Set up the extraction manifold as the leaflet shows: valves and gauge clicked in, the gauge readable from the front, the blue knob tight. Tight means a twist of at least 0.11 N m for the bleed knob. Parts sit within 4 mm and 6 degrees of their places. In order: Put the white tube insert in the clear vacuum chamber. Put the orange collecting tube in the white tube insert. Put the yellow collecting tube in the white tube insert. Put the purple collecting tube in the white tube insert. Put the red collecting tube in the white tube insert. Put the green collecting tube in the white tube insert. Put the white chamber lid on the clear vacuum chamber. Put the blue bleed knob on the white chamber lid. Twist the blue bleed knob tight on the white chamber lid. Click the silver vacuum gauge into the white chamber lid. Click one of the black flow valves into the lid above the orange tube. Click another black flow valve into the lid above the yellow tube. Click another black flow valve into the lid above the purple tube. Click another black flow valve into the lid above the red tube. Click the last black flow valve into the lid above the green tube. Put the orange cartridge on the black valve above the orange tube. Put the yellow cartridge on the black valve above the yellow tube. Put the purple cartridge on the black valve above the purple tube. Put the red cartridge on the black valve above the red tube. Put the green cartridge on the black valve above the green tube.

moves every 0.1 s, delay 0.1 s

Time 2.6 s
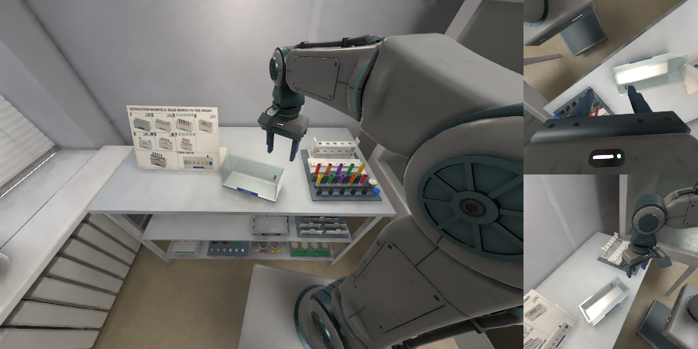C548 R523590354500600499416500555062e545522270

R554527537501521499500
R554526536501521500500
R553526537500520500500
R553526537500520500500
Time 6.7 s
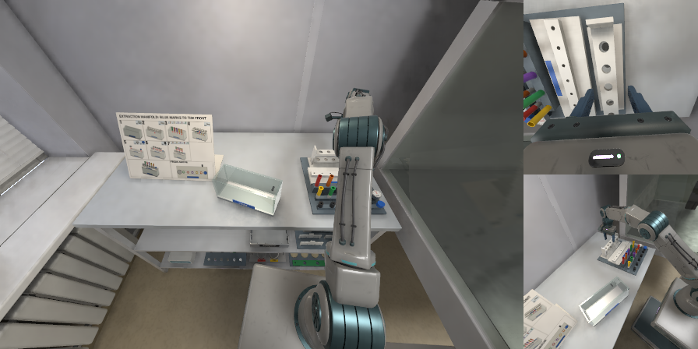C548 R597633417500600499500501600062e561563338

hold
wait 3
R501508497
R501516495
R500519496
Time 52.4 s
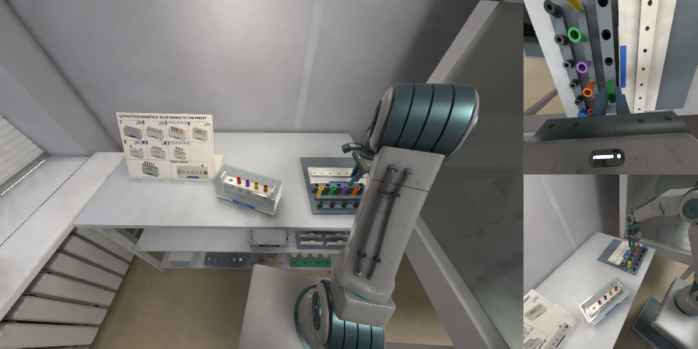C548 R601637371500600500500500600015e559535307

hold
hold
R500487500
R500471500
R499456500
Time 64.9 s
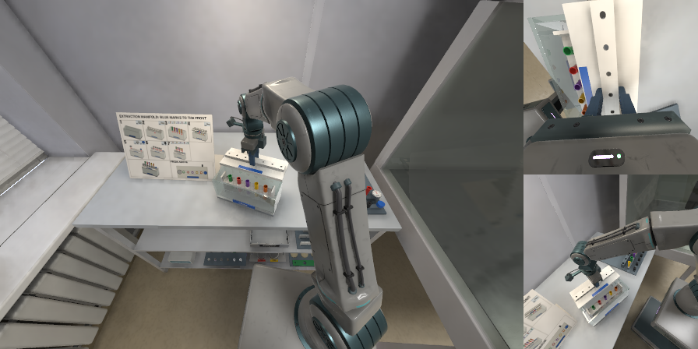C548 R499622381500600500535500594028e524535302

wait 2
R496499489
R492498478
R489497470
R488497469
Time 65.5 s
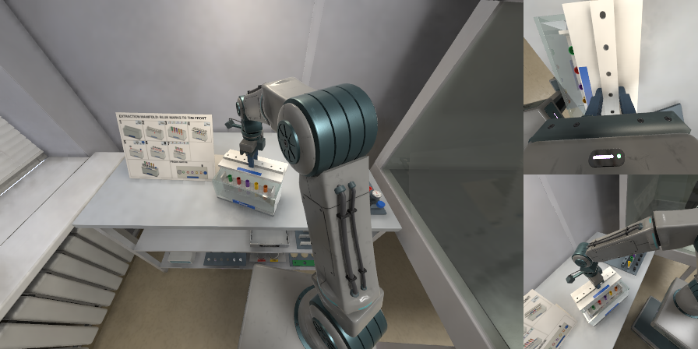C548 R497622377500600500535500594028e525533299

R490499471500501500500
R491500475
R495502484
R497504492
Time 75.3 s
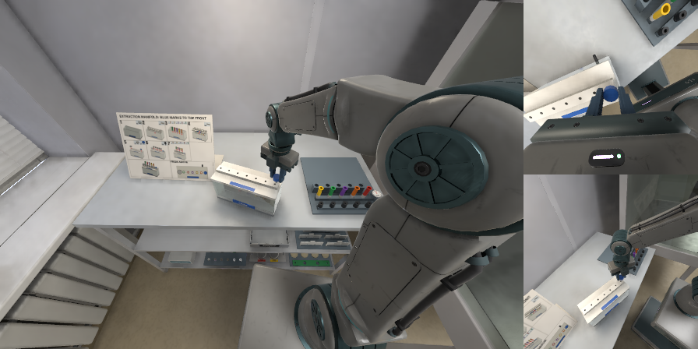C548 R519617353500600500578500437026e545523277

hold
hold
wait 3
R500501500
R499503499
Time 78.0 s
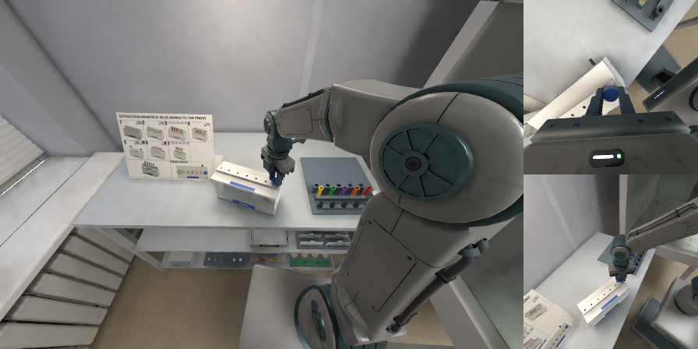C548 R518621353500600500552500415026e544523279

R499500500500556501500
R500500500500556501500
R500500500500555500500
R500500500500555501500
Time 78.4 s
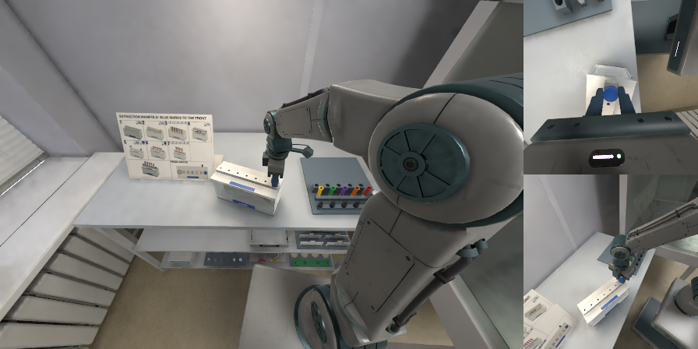C548 R518621353500600500476500403026e544523279

R500500500501555501500
R500500500500555500500
R500500500500555500500
R500500501501556500500
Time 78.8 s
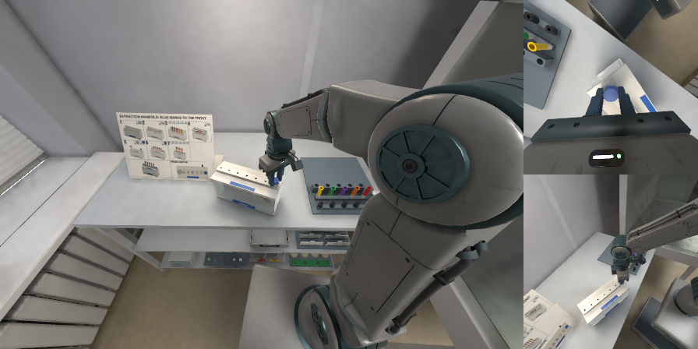C548 R518621353500600500414500448026e543523278

R500500500500556500500
R501500500500556500500
R501500500501555500500
R501500500501555500500
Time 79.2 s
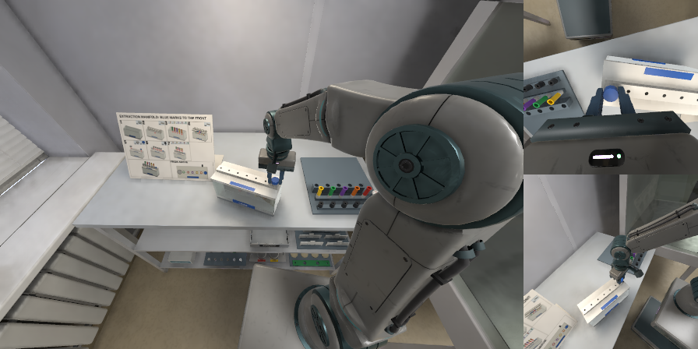C548 R518621353500600501403500525026e543523278

R500500500500556500500
R500500501501556500500
R500500500501555500500
R500500500501555500500
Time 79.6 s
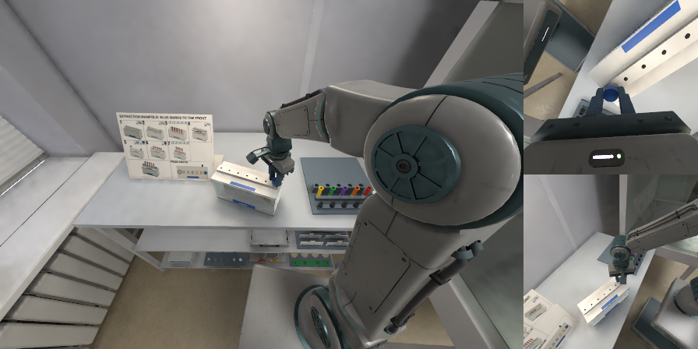C548 R518621353501600501450500587026e542523278

R500500500501556500500
R501500500501556500500
R501500500500554500500
R501501499500546500500
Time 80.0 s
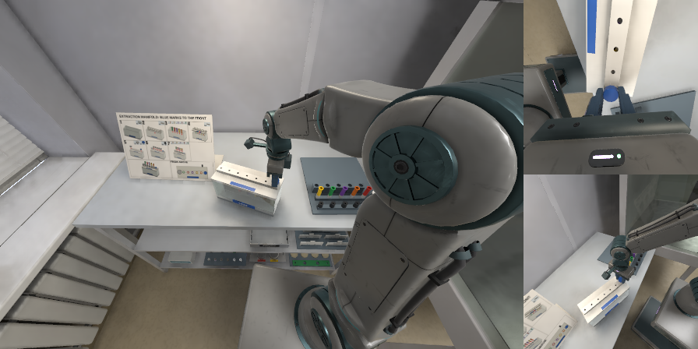C548 R518621353501600501526499596026e542523278

R500500499500537500515
R500500499500522500512
R500500500
hold
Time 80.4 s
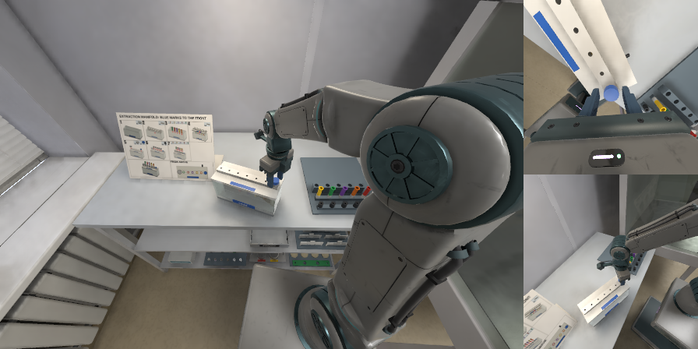C548 R518621353501600500572500570041e542523279

hold
hold
R500500500500487500500
R500500500500473500500
R500500500500459500500
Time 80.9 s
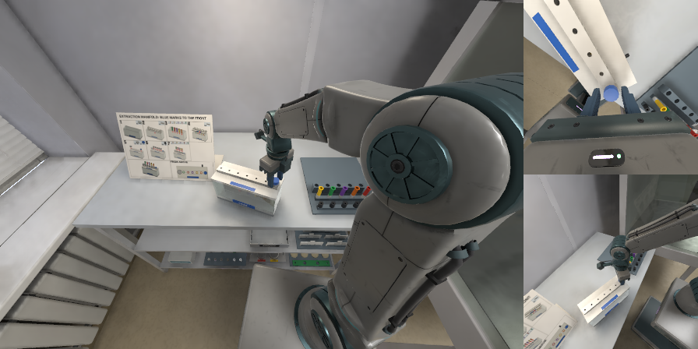C548 R518621353501600500568500573038e542523278

R500500500500451500500
R500500500500447500500
R500500500500446500500
R501500500500446500500
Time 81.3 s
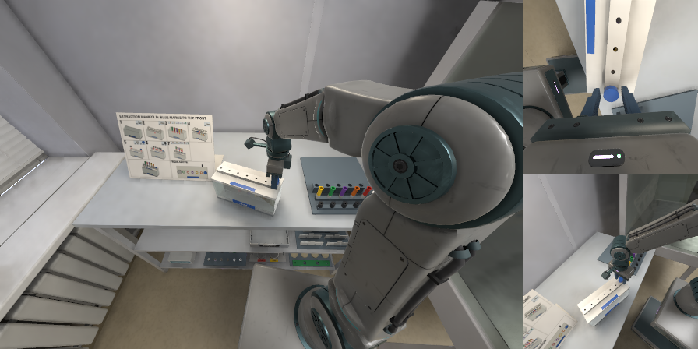C548 R518621353501600500509500600038e542523278

R500500500500446500500
R500500500500446500500
R500500500500446500500
R500500500500446500500
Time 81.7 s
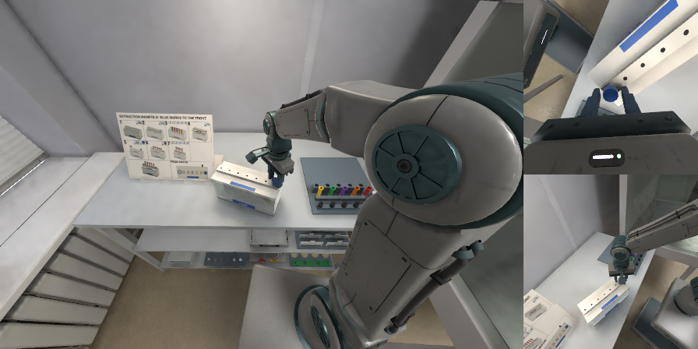C548 R518621353500600501437500578038e543523278

R500500500500446500500
R500500499500446499500
R500500500500446499500
R500499500500446500500
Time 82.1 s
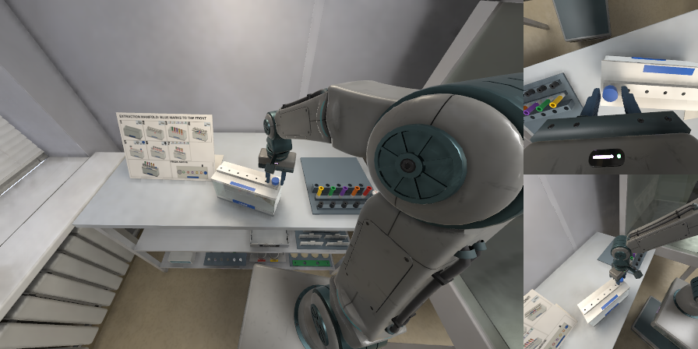C548 R518621353500600501401500512038e543523278

R500500500500446500500
R500500499500446500500
R500500499500446500500
R500500500500446500500
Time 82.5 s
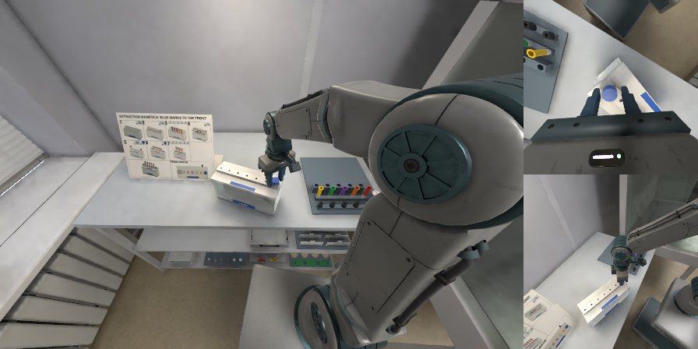C548 R518621353500600501421501439038e544523278

R500500500500446499500
R500500500500446499500
R500500500500446500500
R500500500500446500500
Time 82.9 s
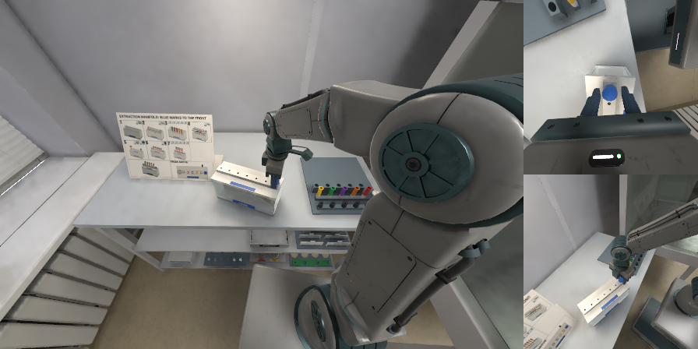C548 R518621353500600501486501401038e544523279

R500500500500447500500
R500500500500455500500
R500500500500465500500
R500500500500480500500
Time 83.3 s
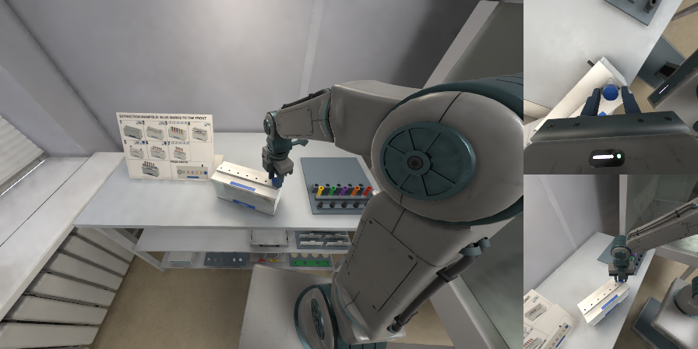C548 R518621353500600500555500417038e545523279

R500500500500492500500
hold
R500499499500500500462
hold
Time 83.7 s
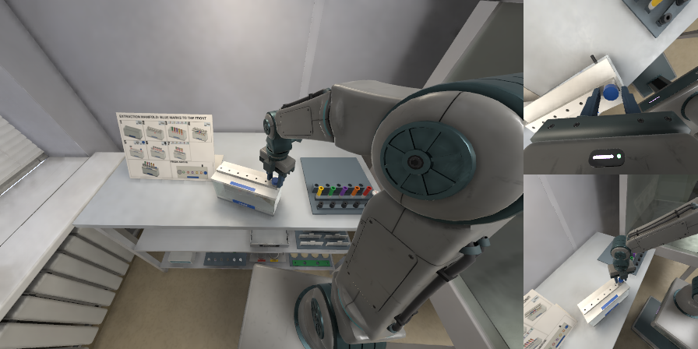C548 R518621353500600500570500428038e545523279

R500500500
hold
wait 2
R500500500500513500500
R500500500500527500500
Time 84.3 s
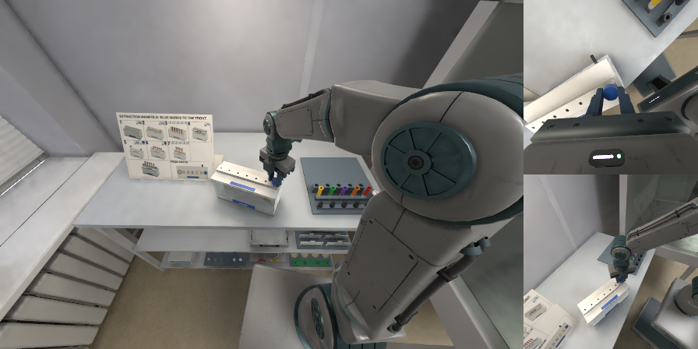C548 R518621353500600500570500428026e545523279

R500500500500541500500
R501500500500549500500
R501500500500553500500
R501500500500554500500
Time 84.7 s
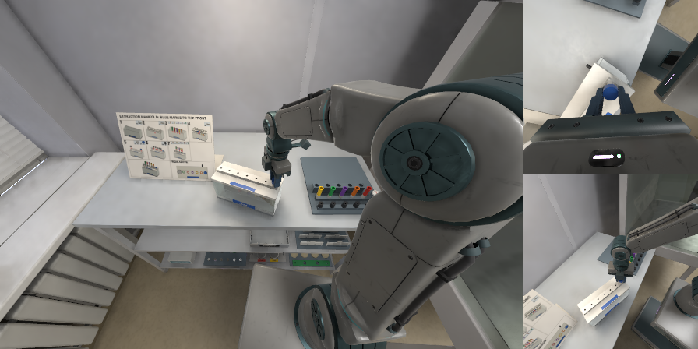C548 R518621353500600500524500403026e544523279

R501500499500554500500
R501500499500554500500
R501500499500554500500
R500500498500554500500
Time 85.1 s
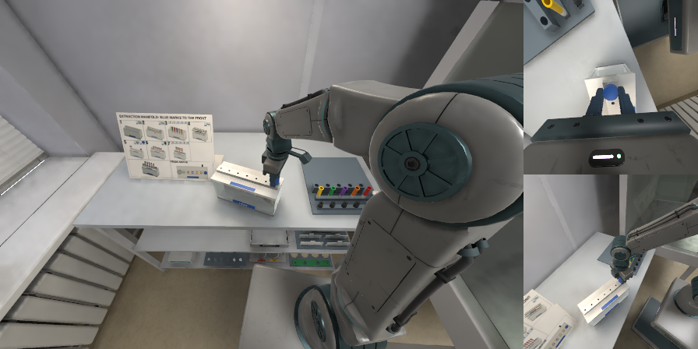C548 R518621353500600501450501413026e544523279

R500500498500554500500
R500500498500554501500
R500500498500554501500
R500500498500554501500
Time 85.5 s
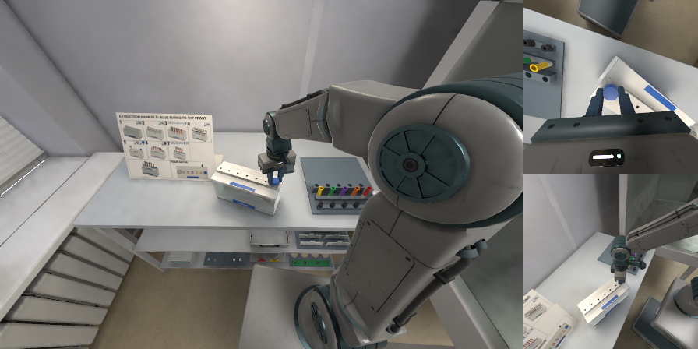C548 R518621353501600501404501473026e543523278

R499500498500554501500
R499500498499554501500
R499500498499554501500
R498500498500554501500
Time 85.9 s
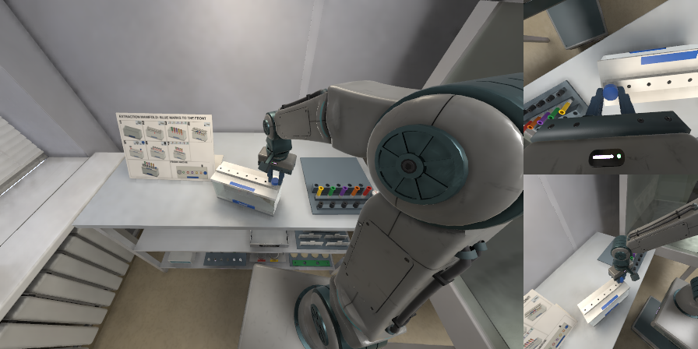C548 R518621353501600501412500548026e543523278

R498500498500554500500
R498500498500554500500
R498500498500554501500
R499500498500554501500
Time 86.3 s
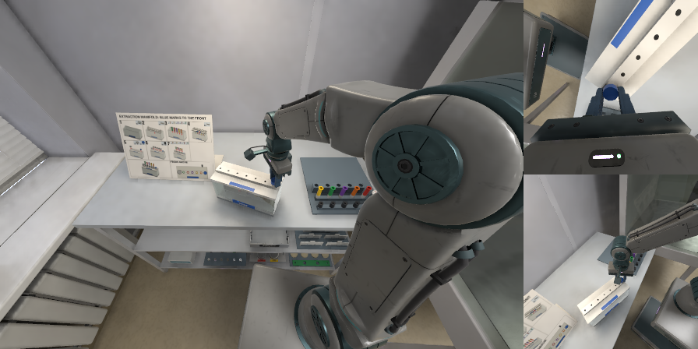C548 R518621353501600501471499596026e542523278

R499500499500554500500
R499500499500553500500
R499500499500546500500
R499500500500535500515
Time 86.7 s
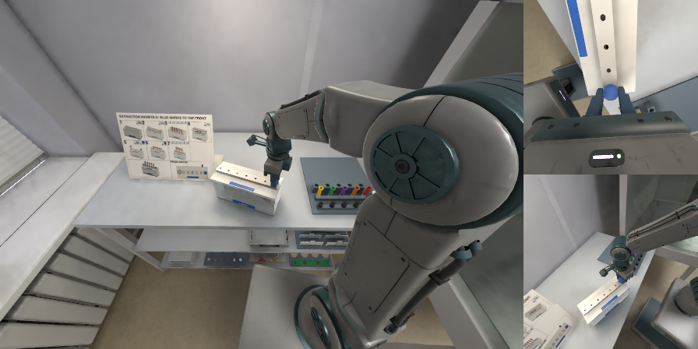C548 R518621353501600500545499589026e542523278

R499500500500520500512
hold
hold
hold
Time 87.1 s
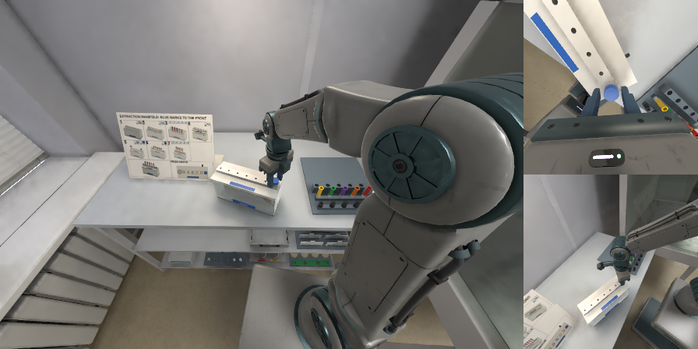C548 R518621353501600500572499569038e542523278

R500500500500500500500
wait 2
R500500500500487500500
R500500500500473500500
R500500500500459500500
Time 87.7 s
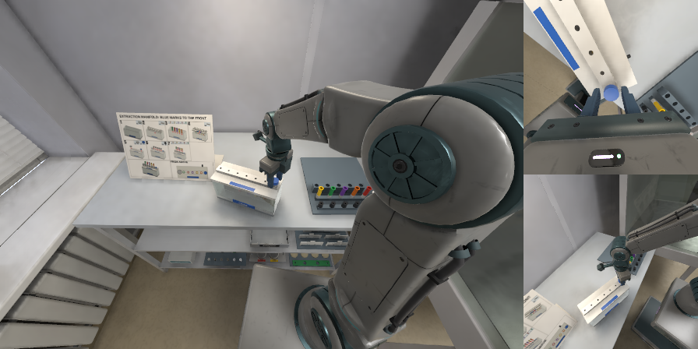C548 R518621353501600500563499577038e542523279

R500500500500451500500
R500500500500447500500
R501500500500446500500
R500499500500446500500
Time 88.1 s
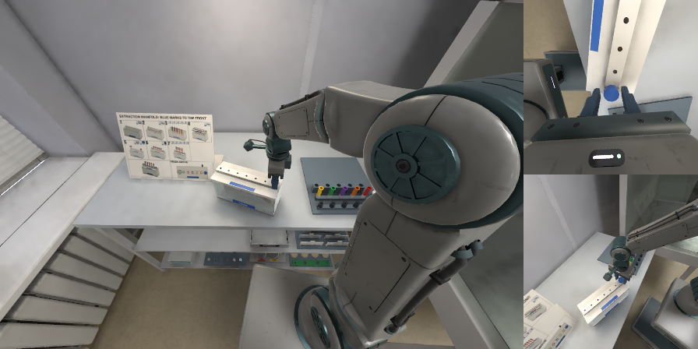C548 R518621353501600501500499600038e542523278

R500499500500446500500
R500500500500446500500
R500500500500446500500
R500500500500446499500
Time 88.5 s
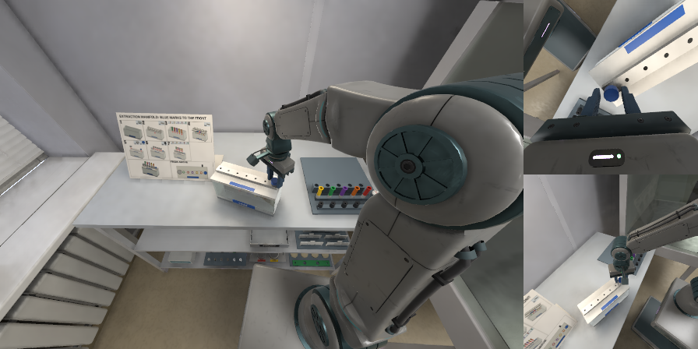C548 R518621353500600501430500571038e543523278

R500500500500446499500
R500500500500446500500
R500500500499446500500
R500500500500446500500
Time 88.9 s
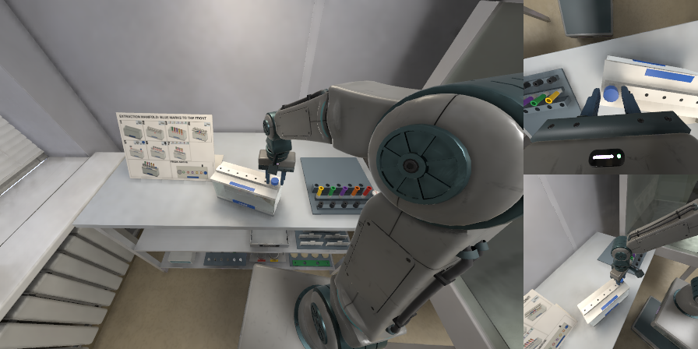C548 R518621353500600501400500502038e543523278

R500500500500446500500
R500500500500446500500
R501500500500446499500
R500500500500446499500
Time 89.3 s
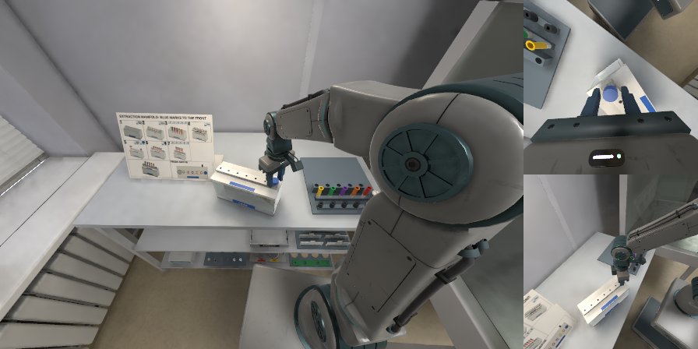C548 R518621353500600501427500432038e544523279

R500500499500446500500
R500500500500446500500
R500500500500446500500
R500500500500446500500
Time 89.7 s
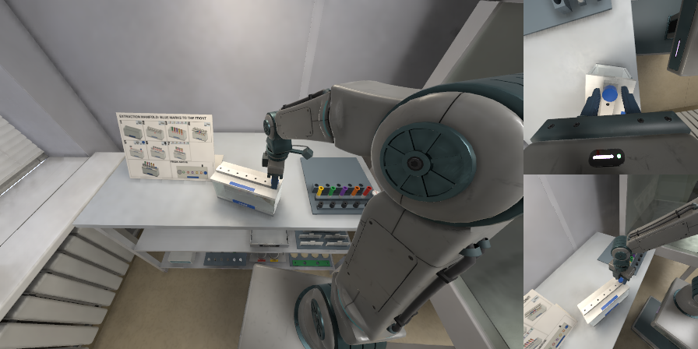C548 R518621353500600501495501400038e544523279

R500500500500447500500
R500500500500455500500
R500500500500465500500
R500500500500480500500
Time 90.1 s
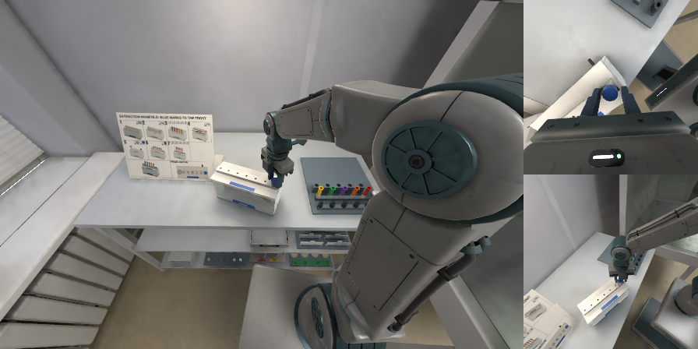C548 R518621353500600500560500420038e545523279

R501499500500492500500
hold
R500500500500500500462
hold
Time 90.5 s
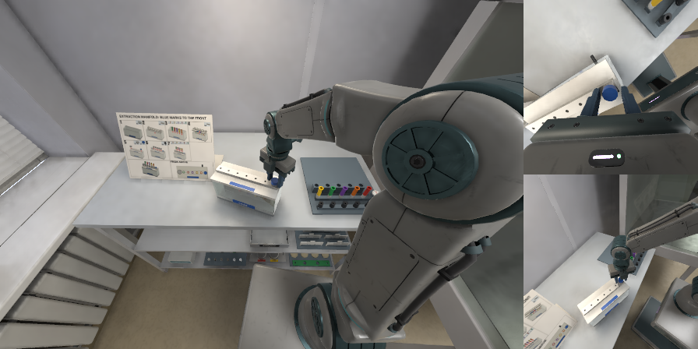C548 R518621353500600500570500428038e545523279

hold
hold
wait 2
R500500499500513500500
R500500499500527500500
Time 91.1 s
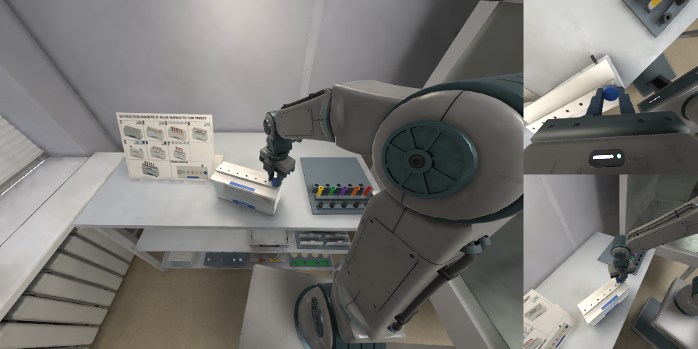C548 R518621353500600500569500427026e545523279

R500500499500541500500
R500500499500549500500
R500500499500554500500
R500500499500554500500
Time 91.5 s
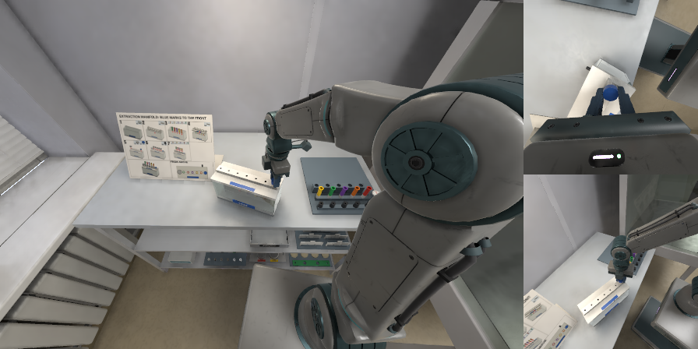C548 R518621353500600501515501401026e545523279

R500500499500555500500
R500500499500555500500
R500500499500555500500
R500500499499554501500
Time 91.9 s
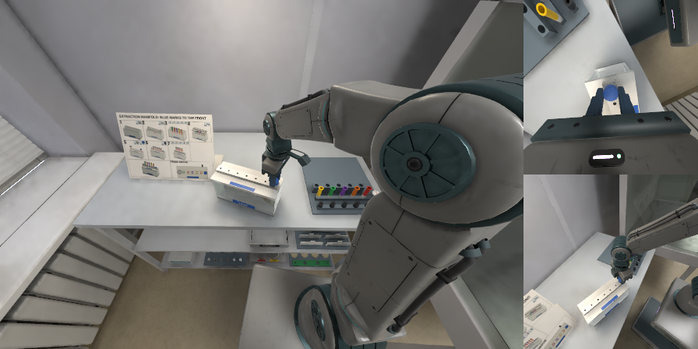C548 R518621353500600501442501419026e544523279

R500500499500554501500
R500500499500555500500
R500500498500555500500
R500500499500554501500
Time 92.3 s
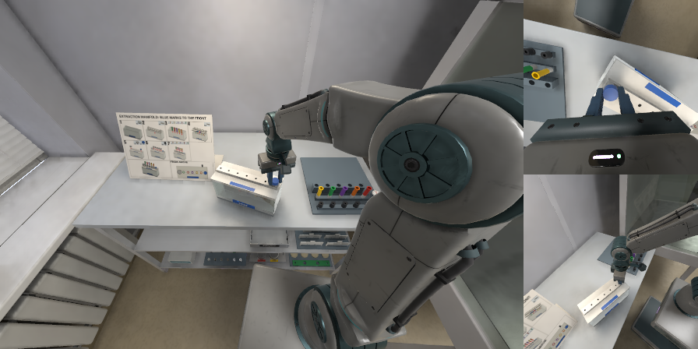C548 R518621353501600501402501482026e544523279

R500500499500554501500
R499500499500555501500
R499500499500555501500
R499500499500555501500
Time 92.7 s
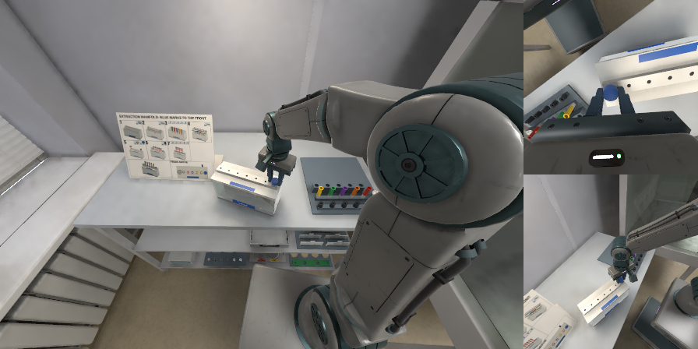C548 R518621353501600501417500556026e543523278

R499500499500554501500
R499500499500554500500
R499500499500555500500
R499500499500555500500
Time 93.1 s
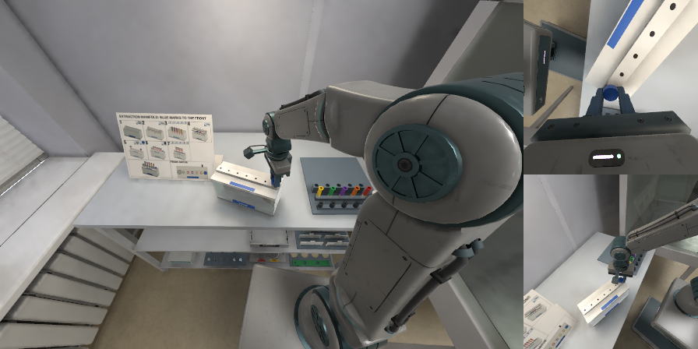C548 R518621353501600500479500598026e543523279

R499500499500554500500
R499500499500553500500
R499500499501546500500
R499500499501536500515
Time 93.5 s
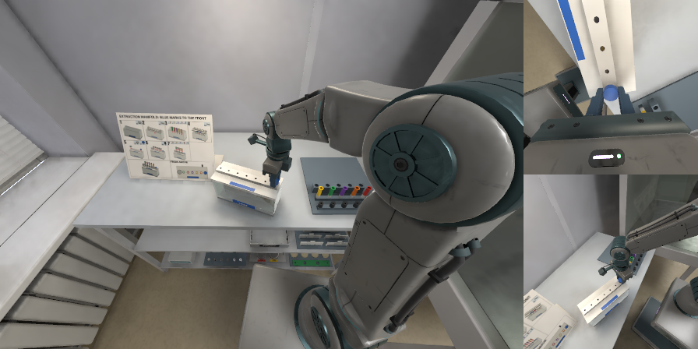C548 R518621353501600500552500585026e542523279

R500500499500521500512
hold
hold
hold
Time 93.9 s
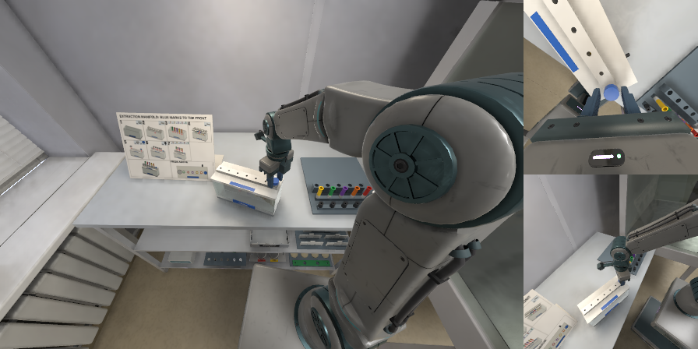C548 R518621352501600500572500569038e542523279

hold
R500500500500487500500
R500500500500473500500
R500500500500460500500
R500500501500452500500
